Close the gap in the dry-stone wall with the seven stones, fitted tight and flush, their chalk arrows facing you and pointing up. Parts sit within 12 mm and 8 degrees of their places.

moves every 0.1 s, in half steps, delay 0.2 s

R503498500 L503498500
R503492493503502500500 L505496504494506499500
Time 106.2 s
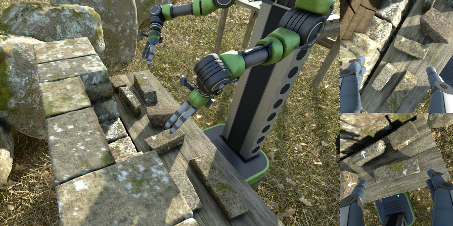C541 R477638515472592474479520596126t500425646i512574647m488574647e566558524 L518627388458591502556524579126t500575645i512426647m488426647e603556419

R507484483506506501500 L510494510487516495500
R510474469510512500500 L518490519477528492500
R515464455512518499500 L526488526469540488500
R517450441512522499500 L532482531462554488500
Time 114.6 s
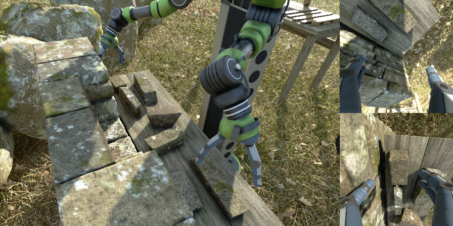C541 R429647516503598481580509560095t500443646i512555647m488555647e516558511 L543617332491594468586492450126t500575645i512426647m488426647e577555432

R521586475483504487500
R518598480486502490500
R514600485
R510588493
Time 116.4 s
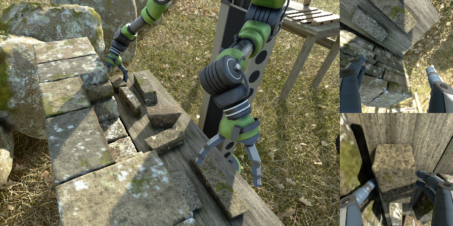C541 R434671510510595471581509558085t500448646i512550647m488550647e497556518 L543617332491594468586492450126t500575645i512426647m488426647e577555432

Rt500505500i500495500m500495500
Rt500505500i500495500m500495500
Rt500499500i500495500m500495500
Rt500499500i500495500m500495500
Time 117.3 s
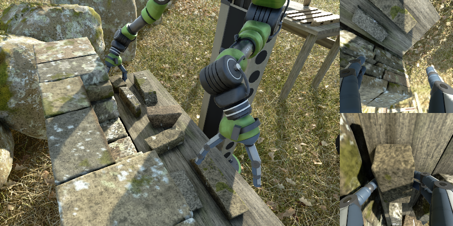C541 R434671511510595471581509558067t500454646i512540647m488538647e497556518 L543617332491594468586492450126t500575645i512426647m488426647e577555432

R500494500t500531493i500477495m500477495
R501484502498500501500t500532492i500475494m500475494
R501472502497500502500i500475495
R503456500495500503500
R502442496495498503500
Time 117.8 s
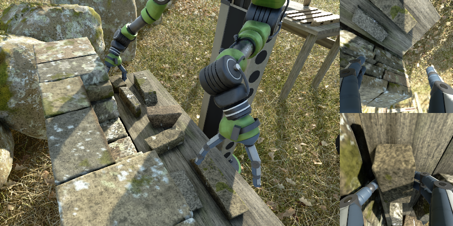C541 R434671510510595472581508558063t500458645i512538646m488537647e497556517 L543617332491594468586492450126t500575645i512426647m488426647e577555432

R509424491493498505500
R515414480492496503500 L503500498
R522406465491494504500
R531408441487490507500
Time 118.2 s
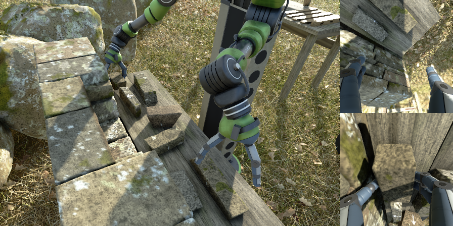C541 R434665510509595469581511558063t500458645i512539647m488538647e504557515 L543617332491594468586491450126t500575645i512426647m488426647e578555432

R543416415485488510500
R551430392484488512500
R559446377484490512500
R563462369484492512500
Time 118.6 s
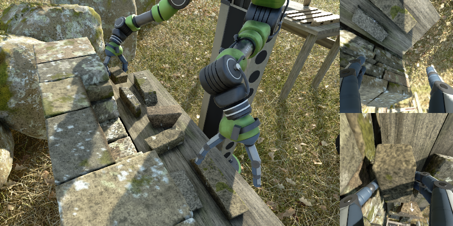C541 R438652503508593465578516561063t500458645i512539647m488538647e517558511 L543617332491594468586491450126t500575645i512426647m488426647e577555431

R568476365484496512500
R569484370485500510500
R569490372489506508500
R566492379492510506500
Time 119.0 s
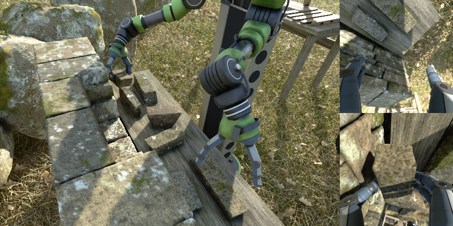C541 R446646483504591458574526563063t500458645i512539647m488538647e531556509 L543617332491594468586492450126t500575645i512426647m488426647e577555431

R562492387493514505500
R560492395494518502500
R555492402496520501500
R553492406496522501500
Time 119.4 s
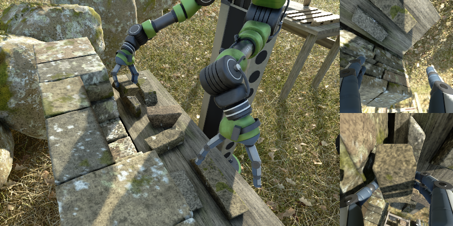C541 R456645464499589454575531559063t500459645i512539647m488538647e540554518 L543617332491594468586492450126t500575645i512426647m488426647e577555431

R550494408497524500500
R550494408498526501500
R546494403500526503500
R544492393500526503500
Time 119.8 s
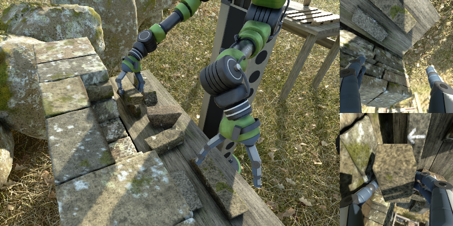C541 R463645450495588453580532551063t500459645i512539647m488538647e537553529 L543617332491594468586492450126t500575645i512426647m488426647e577555431

R544492383502526503500
R542486369506524501500t500529494i500473494m500473494
R537480358511518495500
R527476353516510488500
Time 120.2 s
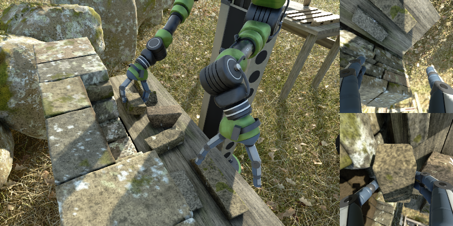C541 R469645435487588454586533540063t500459645i512539647m488538647e524555531 L543617332491594468586492450126t500575645i512426647m488426647e577555431

R517476352520500483500
R506480361519490479500
R493490373517484478500
R479502392512482479500
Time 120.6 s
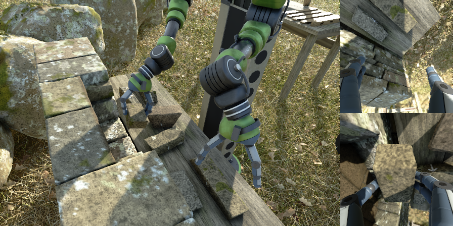C541 R474643411486591462590527533063t500459645i512539647m488538647e515558513 L543617331491594468586492450126t500575645i512426647m488426647e577555431

R472514412508484484500
R469520436503486488500
R471524457503490490500
R476522473
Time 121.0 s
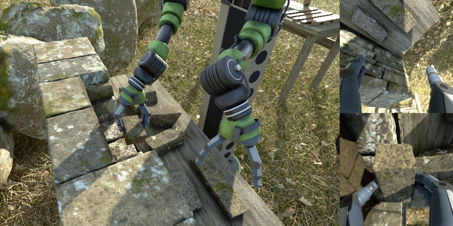C541 R472644393500595469589514543063t500458645i512539647m488538647e510556493 L543617331491594468586492450126t500575645i512426647m488426647e577555432

R481518484501496494500
R489512491
hold
R497498500
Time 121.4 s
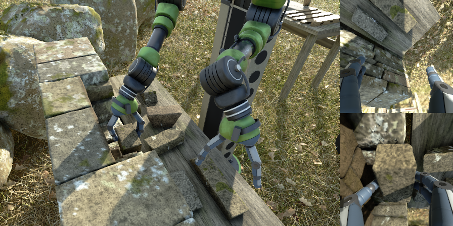C541 R469649387505595471588510547063t500458645i512539647m488538647e505552482 L543617331491594468586492450126t500575645i512426647m488426647e577555432

hold
hold
hold
R501494502
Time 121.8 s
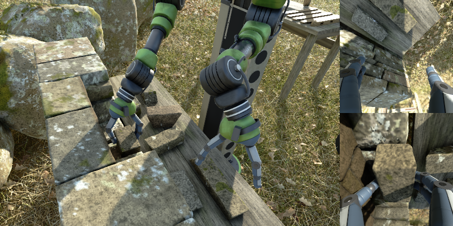C541 R468650386506595471588509547063t500458645i512539647m488538647e504552480 L543617331491594468586492450126t500575645i512426647m488426647e578555432

R500498500
R500502500
R500506500
R500508500
R498510501
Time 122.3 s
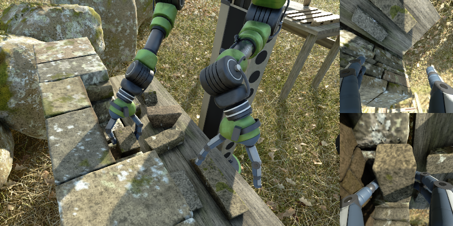C541 R467651386506595471588509547063t500458645i512539647m488538647e504551479 L543617331491594468586492450126t500575645i512426647m488426647e577555432

R500508497
R503504493
R505500489
R507500490
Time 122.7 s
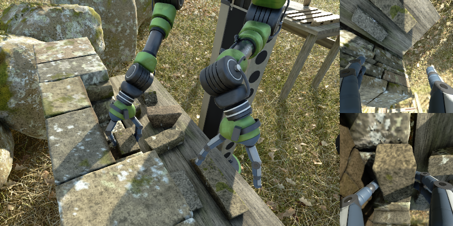C541 R467653386506595471588509547063t500458645i512539647m488538647e503550476 L543617331491594468586492450126t500575645i512426647m488426647e577555432

R507502493
R505502497
hold
hold
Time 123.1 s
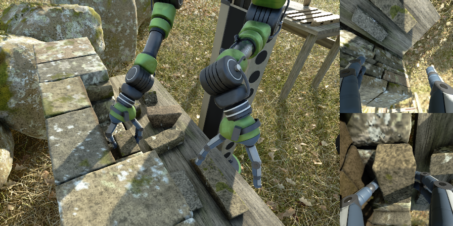C541 R468654384506595471588509547063t500458645i512539647m488538647e502549473 L543617331491594468586492450126t500575645i512426647m488426647e577555432

hold
hold
R504494502t500524496i500479496m500479496
R506496501t500509499i500492499m500492499
R506496501t500499500i500501500m500501500
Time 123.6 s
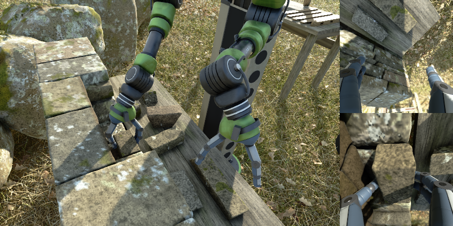C541 R468654384507595471588508548063t500458645i512539646m488538647e501548472 L543617332491594468586492450126t500575645i512426647m488426647e577555432

R506496501t500498500i500502500m500502500
Rt500498500i500503500m500503500
Rt500497500i500504500m500504500
Rt500489500i500511500m500512500
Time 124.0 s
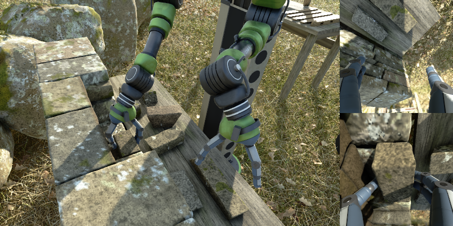C541 R468654384507595471588508547066t500456645i512540647m488539647e502548473 L543617331491594468586492450126t500575645i512426647m488426647e577555431

Rt500486500i500513500m500514500
Rt500492500
Rt500498500i500505500m500505500
R499500506
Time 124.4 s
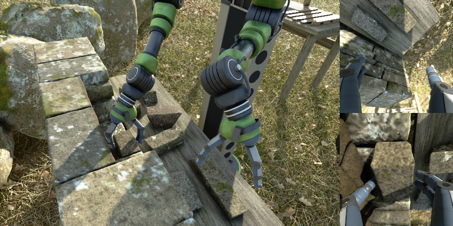C541 R469654384506595470588509547086t500446645i512550647m488550647e502549473 L543617331491594468586492450126t500575645i512426647m488426647e577555432

R500500507
hold
hold
R500498503
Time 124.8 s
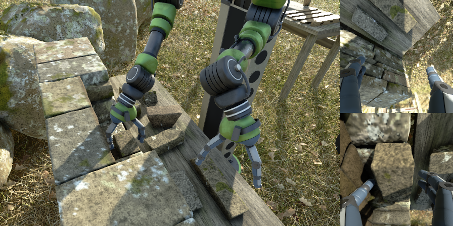C541 R468654384506595471588509547094t500443645i512555647m488554647e502549473 L543617331491594468586492450126t500575645i512426647m488426647e577555432

hold
hold
R501484502498500504500 L496510505498508497500t500492500i500508500m500508500
R502468503497502507500 L492524506494516492500t500488500i500512500m500512500
R503448508495502513500 L487540509491526487500t500489500i500511500m500511500
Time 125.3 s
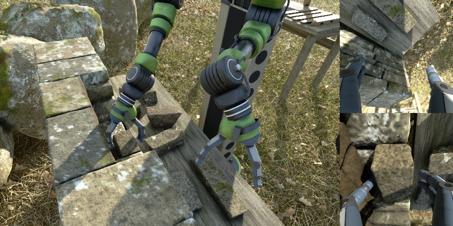C541 R468654384506595471588509547094t500444645i512555647m488554647e502549474 L543617331491594468586492450126t500575646i512426647m488426647e577555432

R503432515492500520500 L484550509487532482500t500489500i500511500m500511500
R498416531489490533500 L481560511486540480500t500497500i500502500m500502500
R491408553487480544500 L479568512484546477500t500486501i500510501m500510501
R480416583487466551500 L478576513480554475500t500498500i500500499m500500499
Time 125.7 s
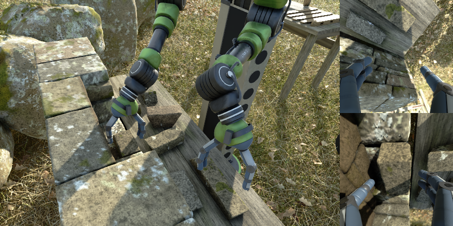C541 R468647385499595468587516546094t500444645i512555647m488554647e505552481 L541623332493593465578483440102t500560646i512441647m488441647e579555432

R473430607487452554500 L474580516479558473500t500489501i500509501m500509501
R469452628488444548500 L474580519479562473500t500503499i500499499m500499499
R471470639490438544500 L472578520480566472500
R471484646492440540500 L472574520483568473500
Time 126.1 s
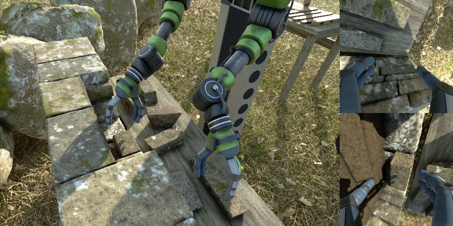C541 R466635394484591462574537556094t500444645i512555647m488554647e512557501 L538633333495591459560470426091t500554647i512445647m488445647e581555431

R474490646492442537500 L472568520486570473500
R476490645494446536500 L471560518490570475500
R477486639496450535500 L470550519496572473500
R477486637503452535500 L471540518503572473500
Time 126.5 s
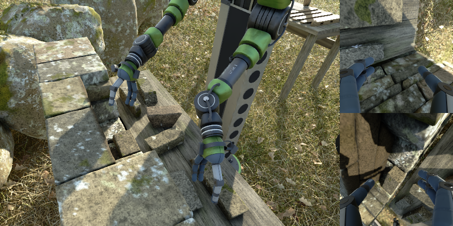C541 R460632417478584450540554574094t500444645i512555647m488554647e521557521 L533645335492587452522454414095t500556646i512444646m488444646e582555430

R478484634512452533500 L472532520507570473500
R476484635524452530500 L477522519514568475500
R476486635536454526500 L478510518517566478500
R480490613536462519500 L483500514514554485500
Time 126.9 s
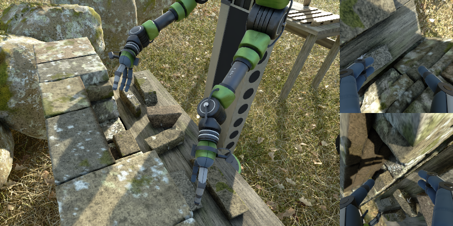C541 R456629435476580445513559580094t500444645i512555647m488554647e534555525 L529651338487588455487454412095t500556646i512444646m488444646e580555430

R486492586531472512500 L489496513512540489500
R490494561525480507500 L498498511510526490500
R490494549521484505500 L501500509508520494500
R490492544518486504500 L497496507505518497500
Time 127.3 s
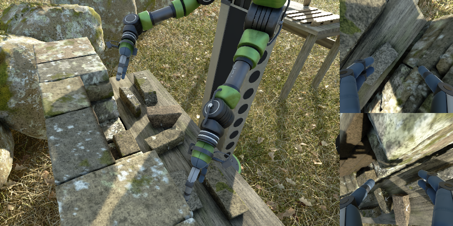C541 R452627455477586455487544589094t500444645i512555647m488554647e539554519 L526652340484593467455463418095t500556646i512444646m488444646e578555432

R491492543515486504500 L496494505503520498500
R491492546518486504500 L493492505503522498500
R486486569526478509500 L495494511505532494500
R480478600538468512500 L496492518507546490500
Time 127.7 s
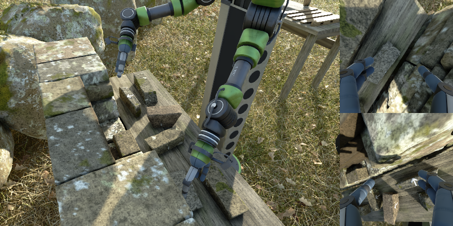C541 R451627461478589460480536591094t500444645i512555647m488554647e539554517 L525652342484594471447467421095t500556646i512444646m488444646e577555433

R479468628546458513500 L496492525510554483500
R482466643549456514500 L497494530510558480500
R489466643548456515500 L495496531507554475500
R494470637544460513500 L492500530506546474500
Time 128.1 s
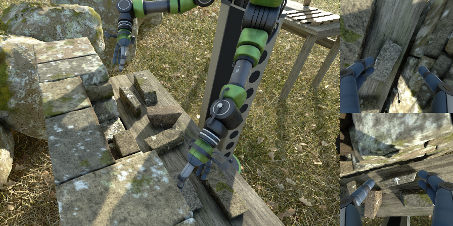C541 R448624476477594474462516591094t500444645i512555647m488554647e538555513 L524651344484596479428474435095t500556646i512444646m488444646e576555434

R500472620538464512500 L491500529500538473500
R504476605534470513500 L490502527499530474500
R506478587528476512500 L491502521497524478500
R508484570521480509500 L493504517494518482500
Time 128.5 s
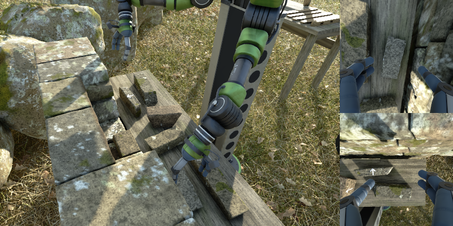C541 R447619497474596490444494583094t500444645i512555647m488554647e537555510 L523651349493598484412486455095t500556646i512444646m488444646e576555433

R506488547515486507500 L495502511496512488500
L497502507
hold
hold
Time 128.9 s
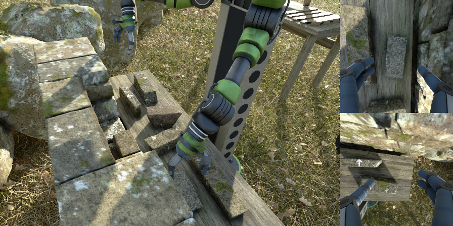C541 R448617507469595497436482575094t500444645i512555647m488554647e538555507 L522652352501598482407494463095t500556646i512444646m488444646e578555432

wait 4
R502500499
hold
hold
R502500499
hold
hold
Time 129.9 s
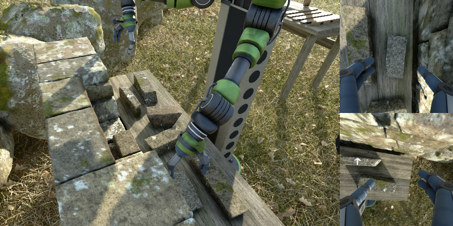C541 R448617508469595498436481574094t500444645i512555647m488554647e538555507 L522652352501598482407495464095t500556646i512444646m488444646e578555432

L500518500
L498538501
L496564501
L496582501
L497592500
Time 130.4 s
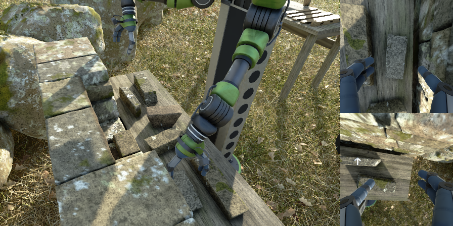C541 R448617508469595498436481574094t500444645i512555647m488554647e538555507 L522655352501598482407495464095t500556646i512444646m488444646e577556431

L500592500
L500582500
L503566500
L503542500
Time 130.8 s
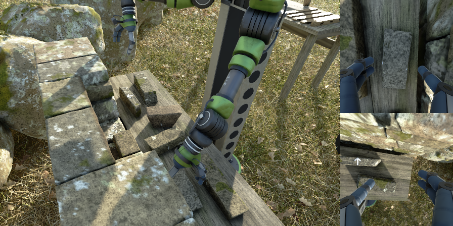C541 R448617507469595498436481574094t500444645i512555647m488554647e538555507 L521668352501598482407495464095t500556646i512444646m488444646e573557423

hold
hold
L501502502
hold
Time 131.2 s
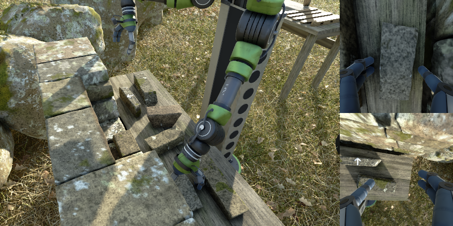C541 R448617507469595498436481574094t500444645i512555647m488554647e538555507 L521675352501598482407495464095t500556646i512444646m488444646e569558417

hold
Lt500496500i500505500m500505500
Lt500495500i500506500m500506500
Lt500495500i500506500m500506500
Lt500495500i500506500m500506500
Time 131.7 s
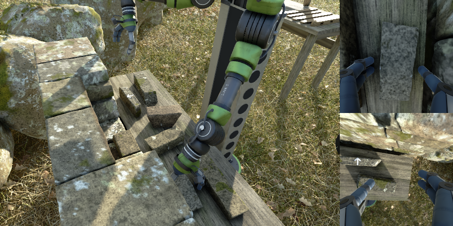C541 R448617508469595498436481574094t500444645i512555647m488554647e538555507 L521675352501598482407495464094t500556646i512445646m488445646e569558417

Lt500495500i500506500m500506500
Lt500495500i500506500m500506500
Lt500495500i500506500m500506500
Lt500495500i500505500m500505500
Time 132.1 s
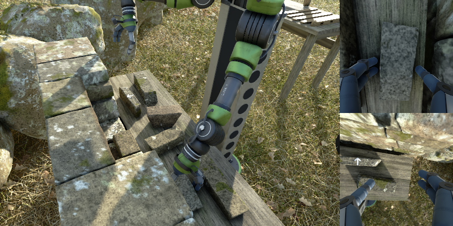C541 R448617508469595498436481574094t500444645i512555647m488554647e538555507 L521675352501598482407495464079t500549646i512453646m488453646e569558417

Lt500495500i500505500m500505500
Lt500495500i500505500m500505500
Lt500501500i500505500m500505500
Lt500495500m500504500
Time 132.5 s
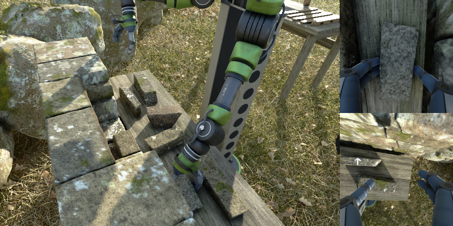C541 R448617507469595498436481574094t500444645i512555647m488554647e538555507 L521675352501598482407495464067t500544646i512459646m488459646e569558417

Lt500482498i500512499m500512499
Lt500470494i500520497m500520497
L500498500t500468492i500523496m500523496
L503488500498500504500t500468491i500525495m500525495
L504476502496500508500
L503460505495500513500t500469492
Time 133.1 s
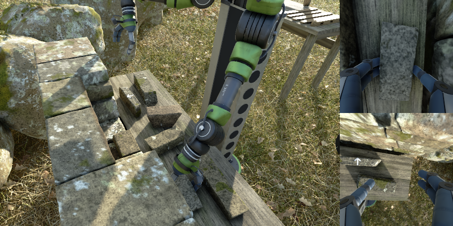C541 R448617507469595498436481574094t500444645i512555647m488554647e538555507 L521675352501598482407495464063t500541645i512461646m488461646e569558417

L499444508493498517500t500470492
L493434517491494521500
L487424529487486524500
L479432542487480519500
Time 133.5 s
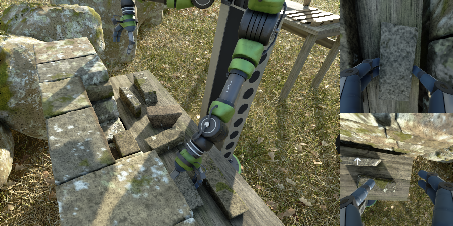C541 R448617507469595498436481574094t500444645i512555647m488554647e538555507 L521670352495598480408488464063t500540645i512461647m488460647e571557421

L475444555489474513500
L474456560487470507500
L471460563486470505500
L468456562486470505500
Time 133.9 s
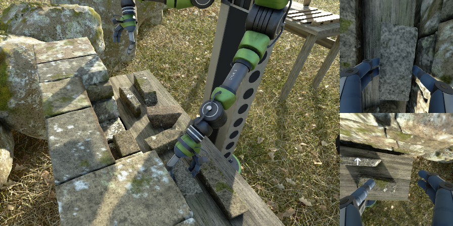C541 R448617508469595498436481574094t500444645i512555647m488554647e538555507 L518661358489596473413478456063t500540645i512460647m488460647e579555431

L463450566488472504500
L456440573494476502500
L442430581500482497500
L429420583509490491500
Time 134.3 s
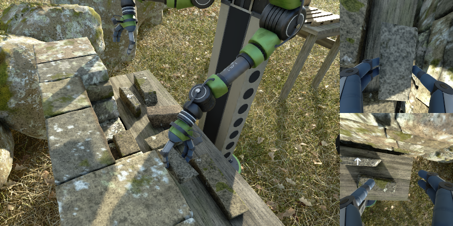C541 R448617507469595498436481574094t500444645i512555647m488554647e538555507 L513655367491593465422472444063t500540645i512460647m488460647e590554427

L415414580514498485500
L401412568518508480500
L392414552519516479500
L389428530519522482500
